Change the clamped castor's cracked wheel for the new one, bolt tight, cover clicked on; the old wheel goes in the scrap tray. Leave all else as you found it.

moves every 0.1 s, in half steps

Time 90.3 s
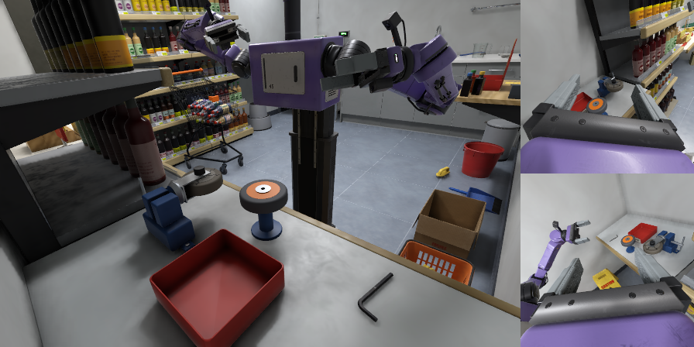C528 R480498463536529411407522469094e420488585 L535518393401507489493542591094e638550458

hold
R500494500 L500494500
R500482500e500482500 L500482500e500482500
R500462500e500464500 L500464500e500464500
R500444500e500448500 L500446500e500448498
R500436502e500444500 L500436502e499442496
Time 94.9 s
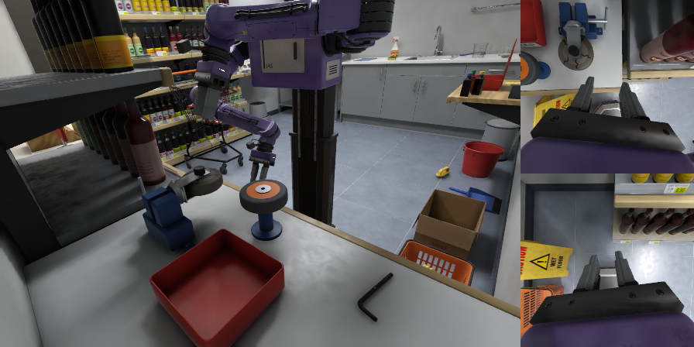C528 R487626477470587460416495553030e435547536 L461539415467591476442500582047e562491414

B500500512
B500500526
R502498498 L504500497 B500500539
L506500497502498500500 B500500550
B500500560
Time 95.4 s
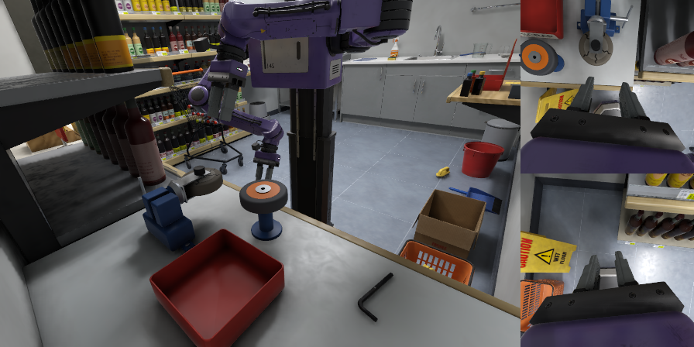C528 R494626472475587457410496544030e436547525 L475539407470591473434500575047e575491417

R502500500 B500500567
R502500500500498500500 L502500500 B500500572
B500500575
B500500575
B500500572
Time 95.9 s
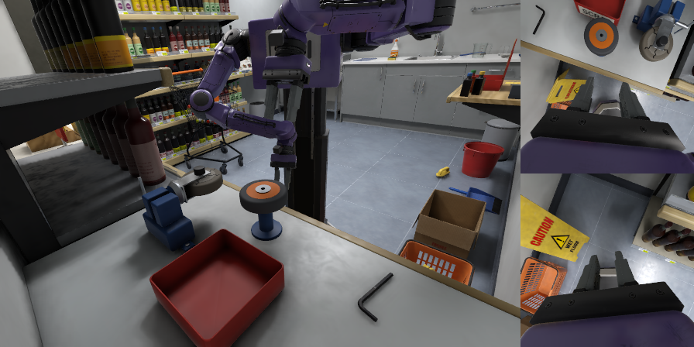C528 R514626461487587452402495518030e443547497 L513539393478592466416500554047e607491431

B500500568
B500500561
B500500552
B500500540
R498500500 L496500501 B500500528
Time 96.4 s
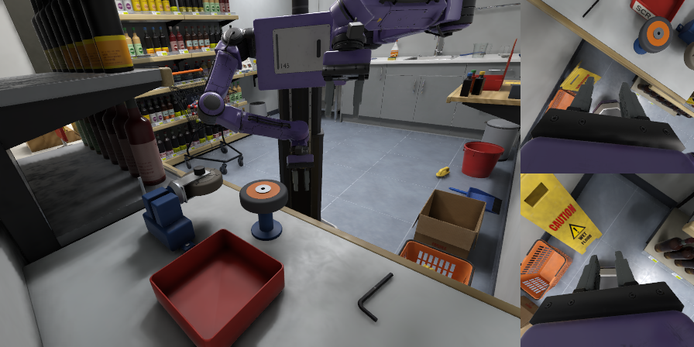C528 R531626457498587450400495496030e454547477 L545539391486592462406500535047e628492447

B500500515
R496500501500502500500 L494500501 B504500505
B516500499
B532500498
B545500499
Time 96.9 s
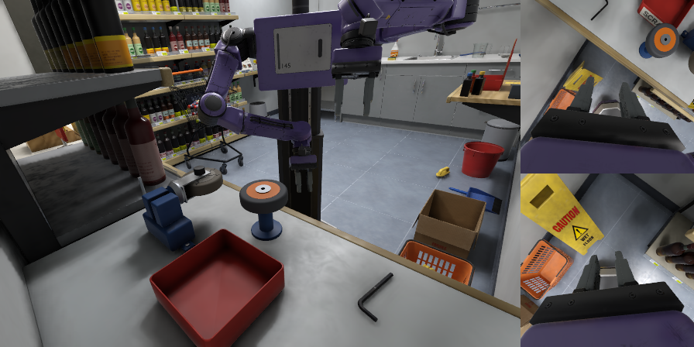C528 R532625454499586449400495494030e456547468 L548538388487591461405500532047e629491443

L500508484 B550500499
B548500499
B539500500
B524500500
B508500498
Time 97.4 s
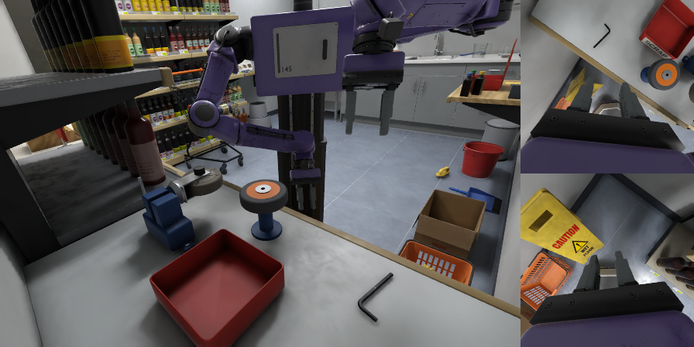C528 R530626427499587451400495494030e454547446 L545540361487592463405500532047e628491421

B500500490
B499500477
L496500501498502500500 B500500462
B500500450
R496502497 B500500440
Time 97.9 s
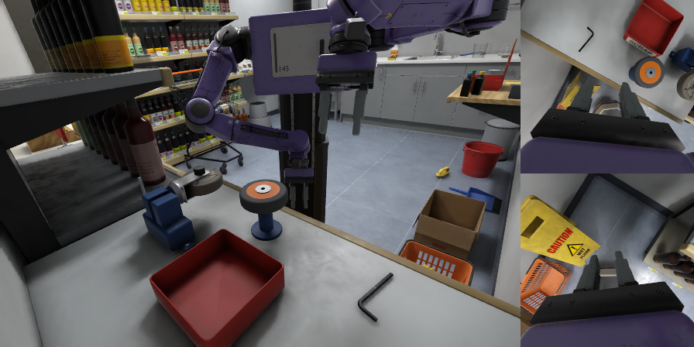C528 R522626430493587450400495505030e448547455 L530539362482591463409500542047e618492412

L496498503 B500500433
B500500428
L499498504 B500500426
B500500426
B500500430
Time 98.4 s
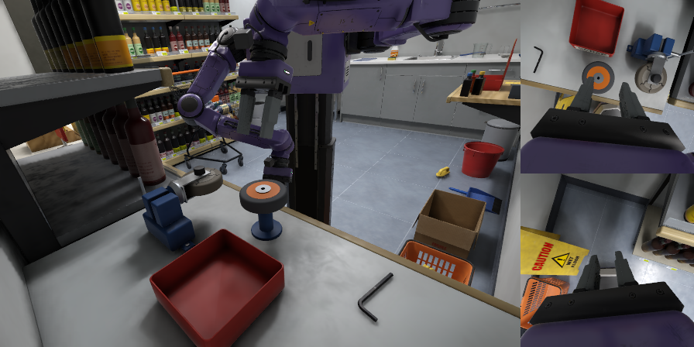C528 R501626437481587454405495531030e436547482 L491539370473591469424500565047e589491394

B500500436
B500500445
B500500456
L504498499 B500500468
B500500481
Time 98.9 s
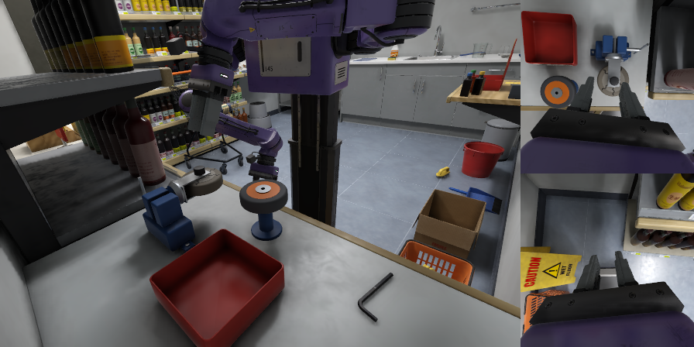C528 R488626446472587458413495549030e433547502 L465539382468591475438500579047e566491387

L504500497
R502500498 L504500497
hold
R502500500
hold
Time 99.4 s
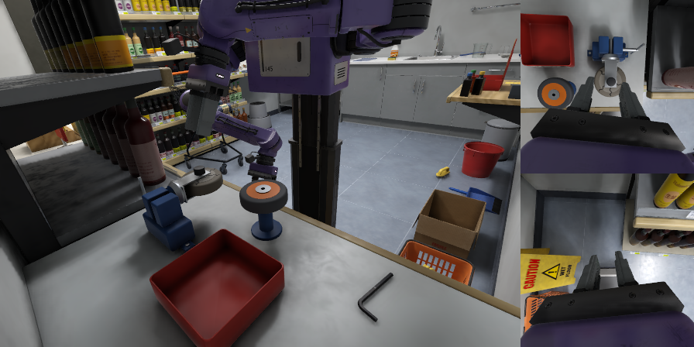C528 R488626446472587459413495550030e433547503 L464539382468591475439500579047e565492387

hold
R500500500
hold
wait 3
L497520504
L493542507500502500496
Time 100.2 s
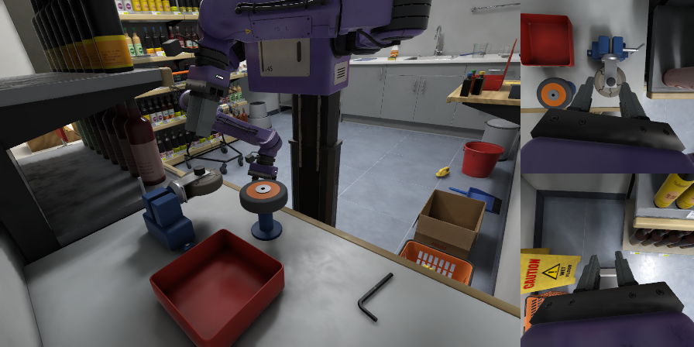C528 R488626446472587459413495550030e433547503 L464541383468591475439500579047e565492387

L487570512
L484586514
L483590512500502500500
L483580508
L484564502
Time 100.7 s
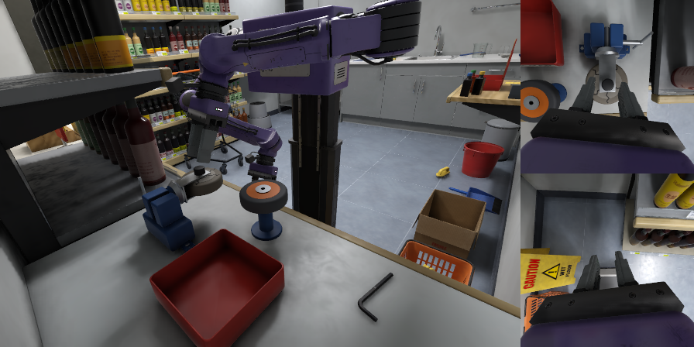C528 R488626446472587459413495550030e433547503 L461557385468591476440500580043e562499387

L486550498
L492534497
hold
hold
L500500500500500500460
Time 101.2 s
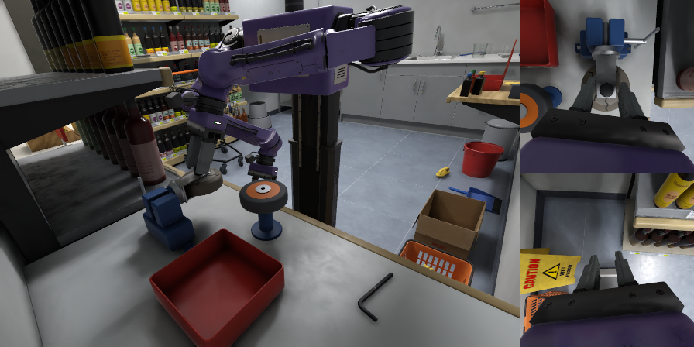C528 R488626446472587459413495550030e433547503 L459562384467591476440500580043e560502387

L500500500500500500460
L500500500500500500471
hold
L500496500
L500482500
L503466504
L517456518
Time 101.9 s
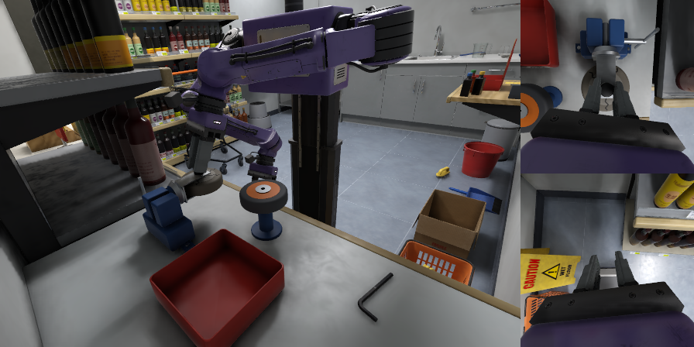C528 R487626446472587459413495550030e433547503 L459560384468591476440500580025e560501387

L533464536
L542480543
L540490541
L528496527
hold
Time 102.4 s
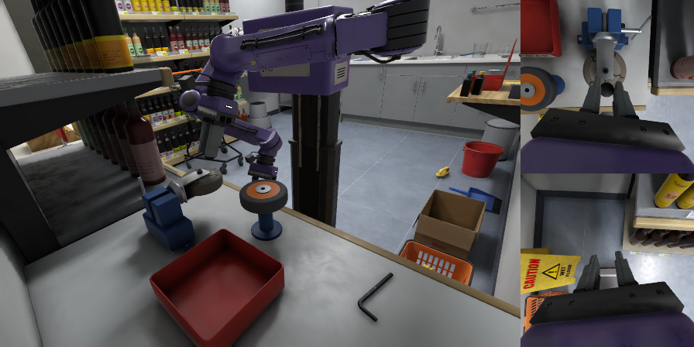C528 R488626446472587459413495550030e433547503 L466555391467591475440500580025e565498386

hold
hold
hold
hold
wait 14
L512502515
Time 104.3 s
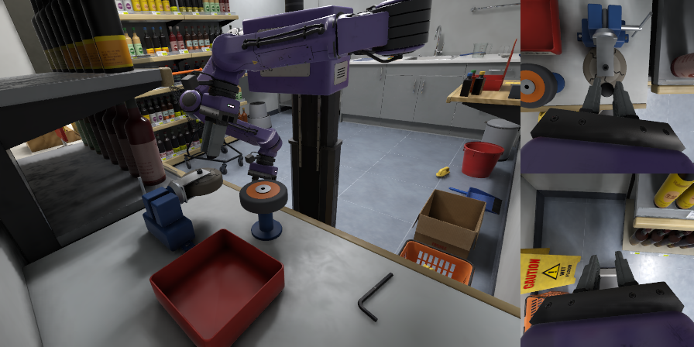C528 R488626446472587459413495550030e433547503 L466556392467591476440500580025e566498386

L526510527
L540530541
L544554545e528530496
L535588536
L521616521
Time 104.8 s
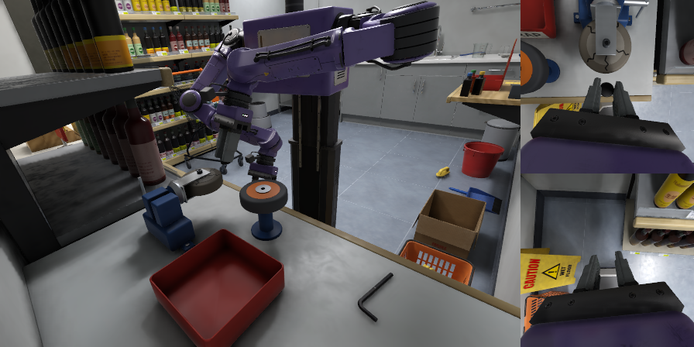C528 R488626446472587459413495550030e433548503 L473565399467591476440500580025e569502385

L509624509
L503620504500502500500
L500598502
L502576502
L502556502
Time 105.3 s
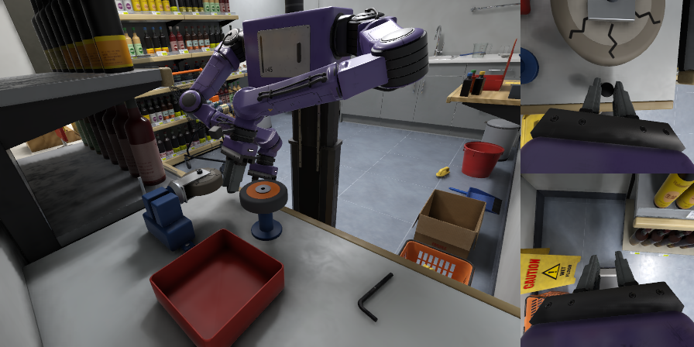C528 R488626446472587459413495550030e433548503 L474586400467591476441500581025e568512387

L502542500500500500515
L500524500
hold
hold
hold
L500500500
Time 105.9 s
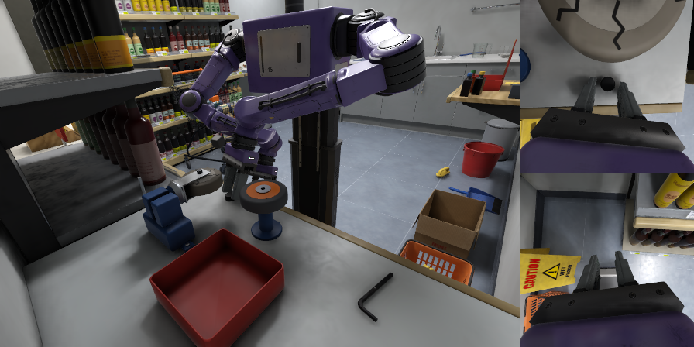C528 R488626446472587459413495550030e433548503 L474590400467591476441500581040e568515387

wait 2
L500480502
L504454501
L506420503
L514396498
L529382478e551444489
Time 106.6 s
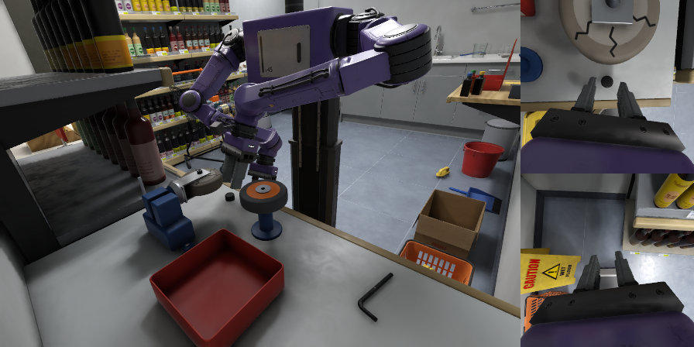C528 R488626446472587459413495550030e433548503 L475580400467591476441500581040e569509386

L548382451e574448492
L569396424502500498500
L582412402502500498496
L590430389502502498500
L593444383502502498491
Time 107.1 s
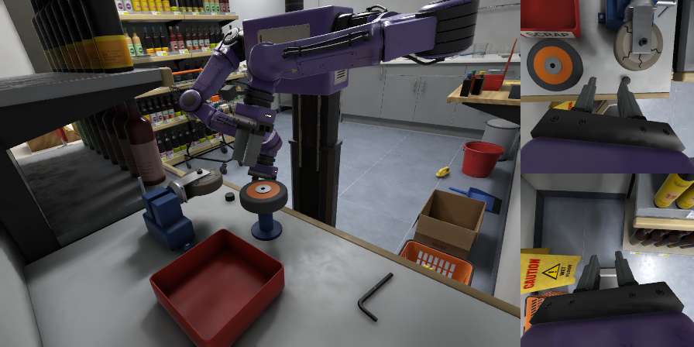C528 R488626446472587459413495550030e433547503 L488560385468592476441500581040e588500386

L595458378502502498500
L597470376501500496489
L600484374501500496500
L600494374501502496500
L600506374
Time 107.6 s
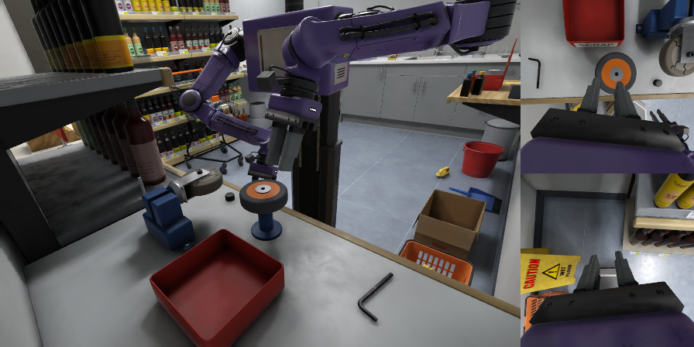C528 R488626446472587459413495550030e433547503 L507554361469593478442500581029e606498391

L600514374502502498500
L600526374502502498500
L598536376501502496500e519514510
L595548378e506516501
L592558385501500496500e496520501
